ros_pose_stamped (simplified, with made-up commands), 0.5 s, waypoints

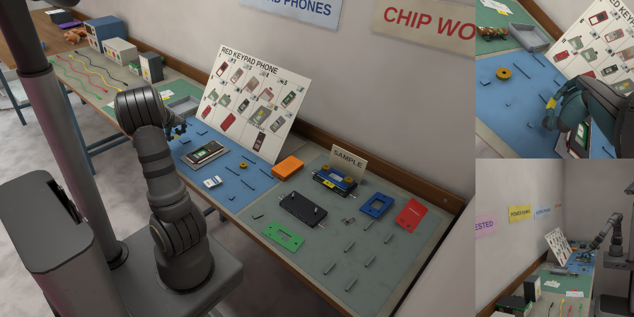R 323 392 42, -1 11 -99, 100 9 0, 11, tips 14 22 90, 14 55 92, 5 37 58. Base. Camera -171 -419 704, 54 55 -63, 72 -69 1
pose: {position: {x: 0.3232, y: 0.3925, z: 0.0424}, orientation: {x: -0.672, y: -0.738, z: -0.040, w: 0.040}}
gripper: {position: 0.0111}
thumb: {thumb_x: 0.0142, thumb_y: 0.0223, thumb_z: 0.0904}
index: {index_x: 0.0144, index_y: 0.0554, index_z: 0.0919}
middle: {middle_x: 0.0054, middle_y: 0.0366, middle_z: 0.0583}
base: {forward: 0.0000, left: 0.0000, turn_left: 0.000}

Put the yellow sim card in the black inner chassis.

pose: {position: {x: 0.3507, y: 0.3003, z: 0.0376}, orientation: {x: -0.706, y: -0.707, z: -0.040, w: 0.037}}
gripper: {position: 0.0080}
thumb: {thumb_x: 0.0141, thumb_y: 0.0239, thumb_z: 0.0894}
index: {index_x: 0.0144, index_y: 0.0523, index_z: 0.0907}
middle: {middle_x: 0.0054, middle_y: 0.0366, middle_z: 0.0582}
base: {forward: 0.0001, left: -0.0002, turn_left: 0.000}
